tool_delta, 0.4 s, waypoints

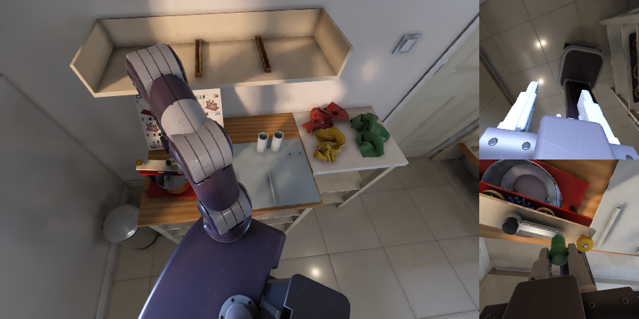R -222 665 419, 9 98 -18, 88 1 47, 26. L -392 607 -171, 0 100 0, 40 0 92, 60. Base. Head -67 58. Camera 899, 0 85 53, 100 0 0

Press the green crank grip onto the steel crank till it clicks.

R502500509500500500474 L500500500 B500500500 E501500
